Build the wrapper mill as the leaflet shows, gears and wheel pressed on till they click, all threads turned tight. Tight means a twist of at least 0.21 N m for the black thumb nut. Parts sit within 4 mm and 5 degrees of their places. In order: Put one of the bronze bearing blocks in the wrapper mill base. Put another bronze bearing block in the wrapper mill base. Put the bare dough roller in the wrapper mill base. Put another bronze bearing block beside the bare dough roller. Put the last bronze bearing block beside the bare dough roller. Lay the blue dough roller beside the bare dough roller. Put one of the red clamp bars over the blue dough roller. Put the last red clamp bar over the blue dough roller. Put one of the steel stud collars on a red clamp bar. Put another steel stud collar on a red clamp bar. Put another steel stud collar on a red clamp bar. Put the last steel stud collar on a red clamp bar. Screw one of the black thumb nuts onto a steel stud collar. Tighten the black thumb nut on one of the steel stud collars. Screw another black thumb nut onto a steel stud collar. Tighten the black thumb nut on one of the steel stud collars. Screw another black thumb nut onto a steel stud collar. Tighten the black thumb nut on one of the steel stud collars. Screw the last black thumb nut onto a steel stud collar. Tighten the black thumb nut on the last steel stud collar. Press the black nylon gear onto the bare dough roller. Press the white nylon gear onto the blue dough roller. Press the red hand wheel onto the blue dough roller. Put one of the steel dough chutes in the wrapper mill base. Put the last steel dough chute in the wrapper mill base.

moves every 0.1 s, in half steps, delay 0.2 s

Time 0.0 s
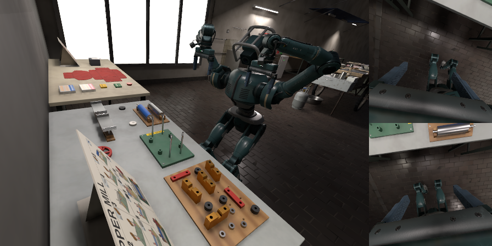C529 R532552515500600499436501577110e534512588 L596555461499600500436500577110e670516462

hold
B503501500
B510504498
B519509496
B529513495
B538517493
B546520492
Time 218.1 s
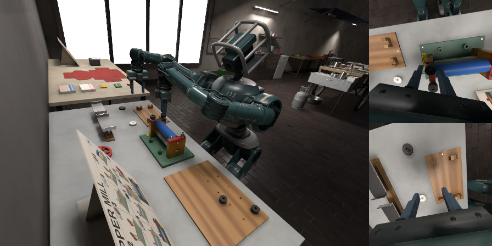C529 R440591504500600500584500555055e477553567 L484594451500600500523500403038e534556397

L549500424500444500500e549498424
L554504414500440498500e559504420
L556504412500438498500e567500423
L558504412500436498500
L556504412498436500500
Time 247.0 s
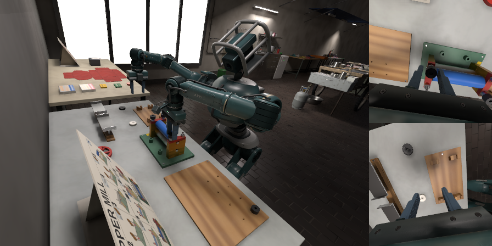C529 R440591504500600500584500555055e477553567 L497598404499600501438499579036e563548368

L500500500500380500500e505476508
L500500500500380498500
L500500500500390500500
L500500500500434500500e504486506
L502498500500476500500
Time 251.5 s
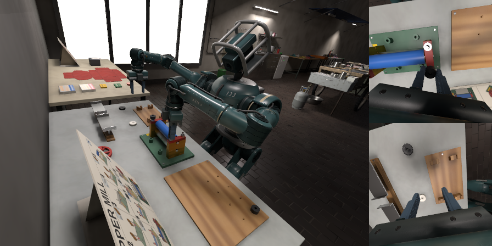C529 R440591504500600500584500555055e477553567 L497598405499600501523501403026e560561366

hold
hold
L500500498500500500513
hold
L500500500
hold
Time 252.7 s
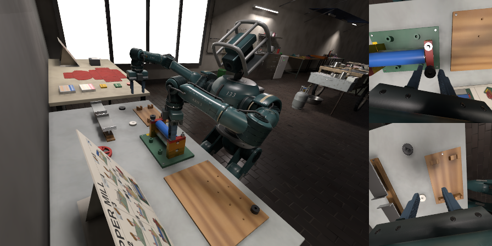C529 R440591504500600500584500555055e477553567 L497597405499600501528501404038e560560366

L561502450500452500500e568498463
L576510441500440498500e585506458
L580518438500436498500e592512462
L580524436500436498500e592518468
L578528438500438498500e594522473
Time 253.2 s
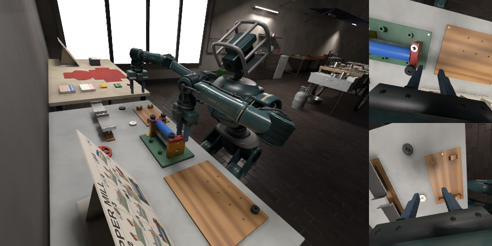C529 R440591504500600500584500555055e477553567 L510594395499600501559501419038e575556360

L578530438500438498500e595520481
L578530436500438500500
L578528436500438500500
L578528438500438498500
L578528438498438498500
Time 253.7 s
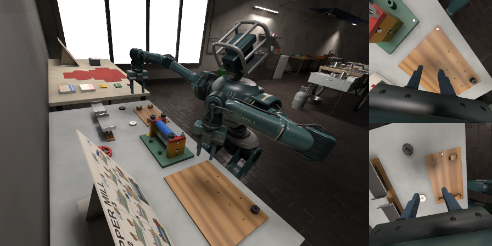C529 R440591504500600500584500555055e477553567 L532602377499600501595501468038e602562353

L580530438498438498500
L578528438500440498500
L578528438500440498500
L576528441500440498500
L570526445500444498500
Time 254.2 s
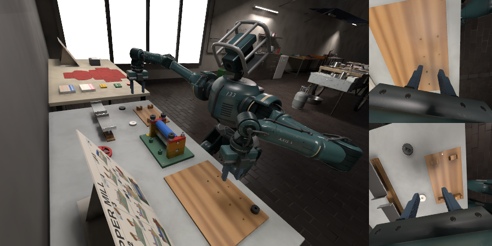C529 R440591504500600500584500555055e477553567 L554610360499600501596500527038e627570356

L561522452498452498500
L544516463498464500500
L529510478500478500500
L513504491500490500500
hold
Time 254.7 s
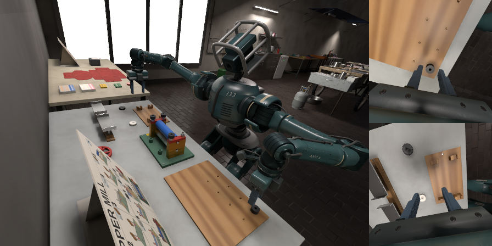C529 R440591504500600500584500555055e477553567 L571616346500600500572500569038e643574364

hold
hold
hold
L500514498
L500530498498500498500
L500536498
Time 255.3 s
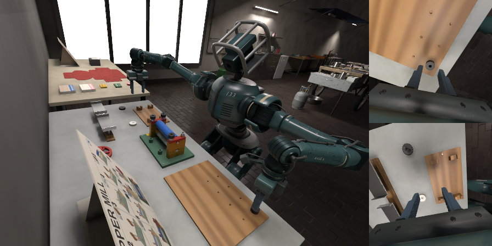C529 R440591504500600500584500555055e477553567 L573617345500600500569500572038e645575364

L500534500
L500526500
L500518500
L500510500
hold
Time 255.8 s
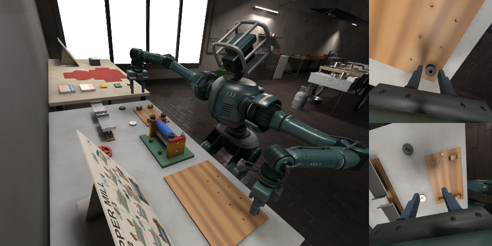C529 R440591504500600500584500555055e477553567 L573625345501600500569500572038e645575365

hold
L500500500500500500462
hold
hold
hold
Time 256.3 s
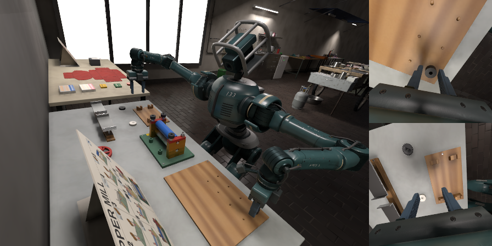C529 R440591504500600500584500555055e477553567 L573626345500600499569500572034e645575365

hold
hold
L498478502
L494458506500496500500
L481460519500480500500
L466470536500458500500
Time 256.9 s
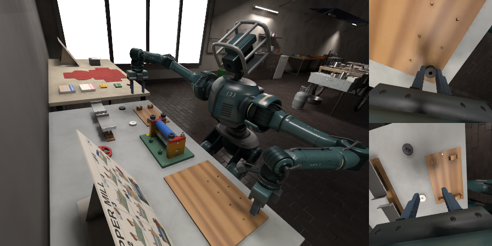C529 R440591504500600500584500555055e477553567 L573625345500600499569500572026e645575365

L450472554500438500500
L438470564500428502500
L433470571500422502500e436480472
L433470571502420500500e430474473
L435470571502420500500e424474475
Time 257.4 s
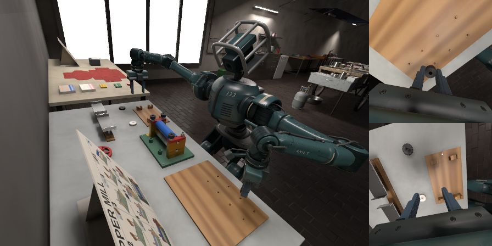C529 R440591504500600500584500555055e477553567 L562615356500600499532500595026e636573359

L435470571500420502500e421472481
L435470571500420502500
L435470571500420502500
L433470571502418500500
L433470571502418500500
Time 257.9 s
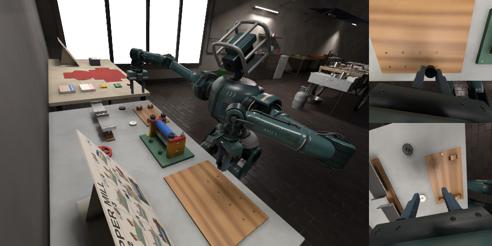C529 R440591504500600500584500555055e477553567 L544607376500600500459500591026e614565353

L433470571500420502500e413456514
L433470571500420502500
L435470569502420500500
L435472569502422502500
L442480564500430502500
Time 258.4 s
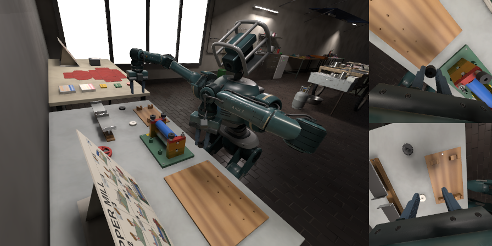C529 R440591504500600500584500555055e477553567 L525598396500600501407499537026e588554356

L448488556500436500500e440464538
L463494539502452500500e460476529
L478498526502470502500
L489500513500486502500
hold
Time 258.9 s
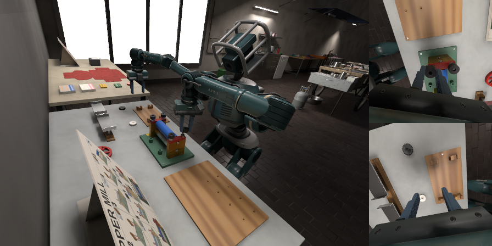C529 R440591504500600500584500555055e477553567 L510593412499600501403500476026e570545365

hold
hold
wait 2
L500502498
L500504498
L500506498500500498500
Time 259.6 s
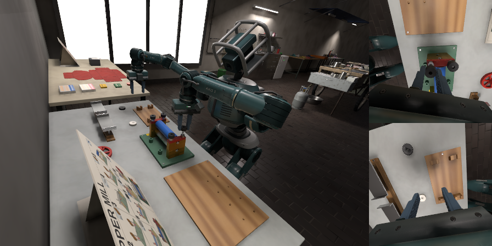C529 R440591504500600500584500555055e477553567 L509593413498600502405499470026e568545366

L500506498
L500508498
L500508498
L500510500
L500514500
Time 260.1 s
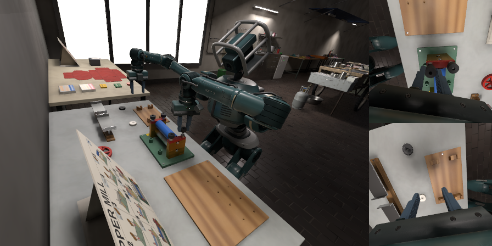C529 R440591504500600500584500555055e477553567 L509595413499600501405500470026e568546366

L500498500
hold
L500494500
hold
hold
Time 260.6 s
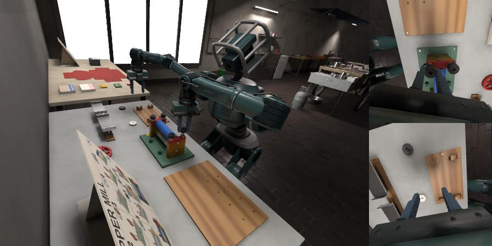C529 R440591504500600500584500555055e477553567 L509595413499600501405500470026e568546366

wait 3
L500502502
L500502500
hold
L498500498
L500500498
hold
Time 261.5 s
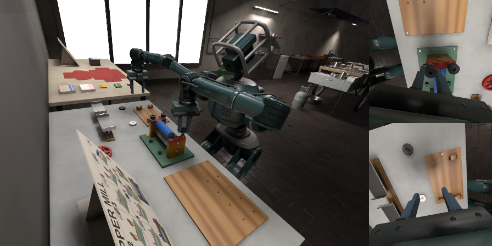C529 R440591504500600500584500555055e477553567 L509595413499600501405500470026e568546366

L502500498
hold
L502500500
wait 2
L500504500
L500506500
L500508500
L500508500
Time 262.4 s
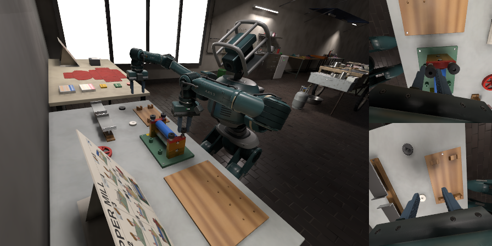C529 R440591504500600500584500555055e477553567 L509596413499600502405500470026e568546366

L500508500
L500506500
hold
L500506498
hold
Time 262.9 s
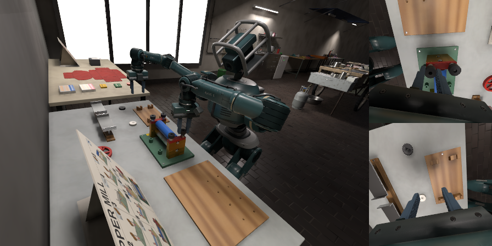C529 R440591504500600500584500555055e477553567 L509597413499600501405500470026e568547366

hold
L500500500
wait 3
L500504500500550500506
L500506498500600500500
L500506498500618500500
L500506500500618502500e496520494
L500506500502618502500
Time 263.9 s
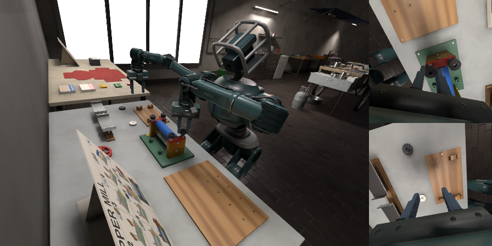C529 R440591504500600500584500555055e477553567 L509597413500600501400499506026e567550365

L500506500502620502500
L500506498500620502500
L500506498500620502500e496518498
L500506498500618500500
L500506498500618500500
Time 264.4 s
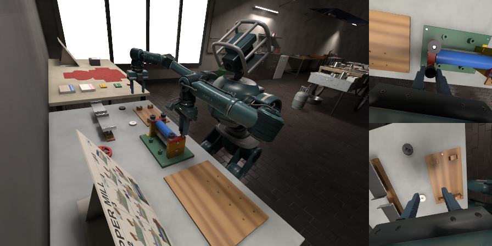C529 R440591504500600500584500555055e477553567 L509597413499600502462498593026e565556364

L500506498500620502500
L500506498500620502500e496516498
L500506498500618502500
L500506498498620502500e500502500
L500506498498620502500e504490500
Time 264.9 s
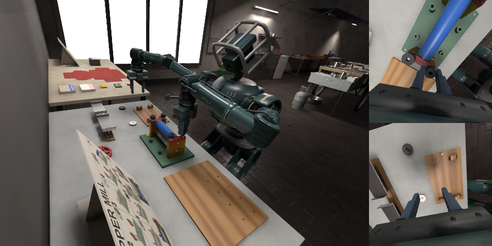C529 R440591504500600500584500555055e477553567 L509597413499600502567499574026e564560364

L500506498498618502500
L500506498500620502500
L500506498500618502500e502498500
L500506498500618502500e504492500
L500506498500618502500
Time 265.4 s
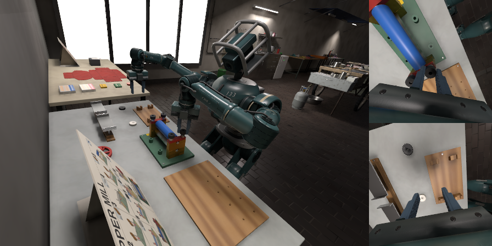C529 R440591504500600500584500555055e477553567 L509598413499600502596501471026e563562364

L500506498500618502500e500510498
L500506498500620502500e504492500
L500506498500618502500
L500506498500610502500e498506500
L500506498500570500500
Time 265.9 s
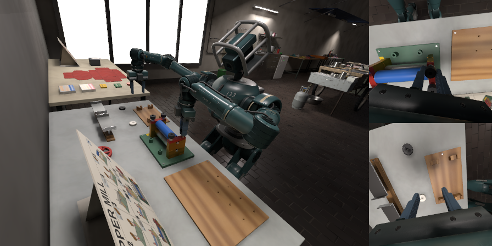C529 R440591504500600500584500555055e477553567 L509598413499600502516502401026e564560364

L500504498500526500500
hold
hold
L500500500
hold
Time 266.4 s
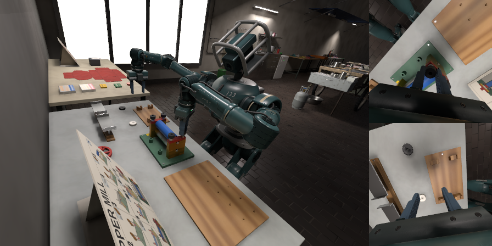C529 R440591504500600500584500555055e477553567 L509598413500600502463502407026e564561364

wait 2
L500502498500450498510
L500504498500400498500
L500504500500384498500e508482499
L500502502500382498500
L500500500500382498500
L500500498500382498500e506480502
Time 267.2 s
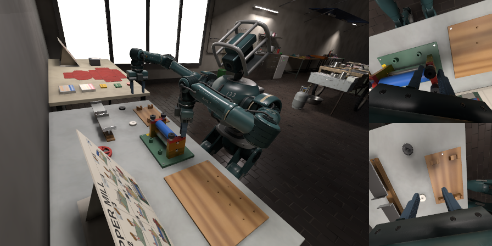C529 R440591504500600500584500555055e477553567 L509598413500600502521502402036e565559364

L500500500500382498500
L500500500500382498500
L500500500500382498500e506478504
L500500500500382498500
L500500500500382498500
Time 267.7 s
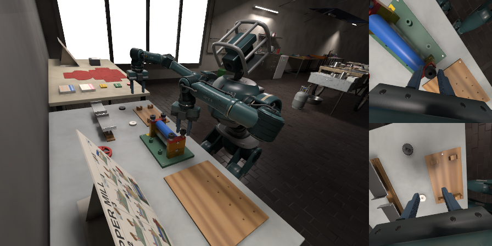C529 R440591504500600500584500555055e477553567 L509598413500600502597501477036e566554364

L500500500500380498500e506478506
L500500500500384498500
L500500500500382498500e507474508
L500500500500380498500
L500500500500382498500
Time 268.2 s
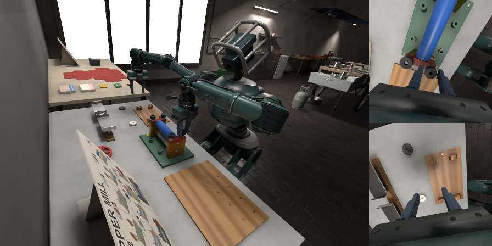C529 R440591504500600500584500555055e477553567 L509598413500600502563499578036e568548365

L500500500500382498500e507474510
L500500500500382498500
L500498500500384498500
L500500500500382498500e507472512
L500500500500382498500
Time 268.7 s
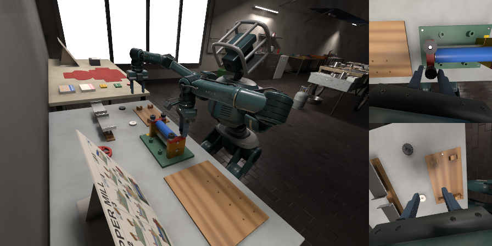C529 R440591504500600500584500555055e477553567 L509598413500600502457498590036e569541368

L502500500500382498500
L502502500500384498500e509470517
L500500500498398500487
L500498500498482500500
L500500500500570500500
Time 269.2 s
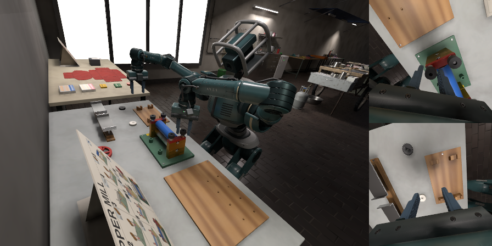C529 R440591504500600500584500555055e477553567 L509599413500600502400500500036e571534371

L502502500502610500500e495528482
L502502500502620502500
L502502500500618502494
L502502500500620502500e493528486
L502502500500620502500
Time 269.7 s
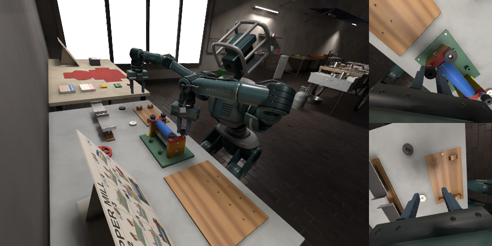C529 R440591504500600500584500555055e477553567 L509598413499600502412499548027e570537369

L502500500500618502500e495526490
L502500500502618502500
L502500500502620502500e495524490
L502500498500620502500
L502500498500618502500
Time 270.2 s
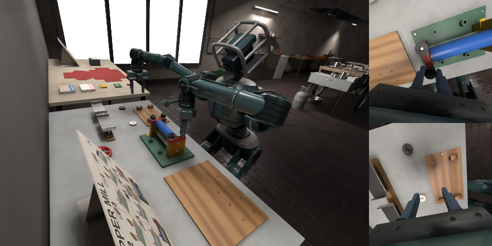C529 R439591504500600500584500555055e477553567 L508598413499600501505499600027e568545367

L502500498500618500500e496522494
L502500498500618502500
L502500498500618502500
L502500498500620502500e498520494
L502500498500620502500
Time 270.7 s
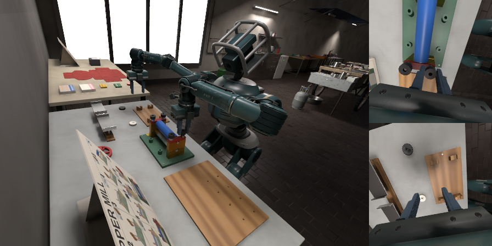C529 R440591504500600500584500555055e477553567 L509598413499600502592500539027e567551365

L500500496500618502500
L500500498500618502500e498516496
L500500498500618504500
L500500498500620504500
L500500498502618504500e500516496
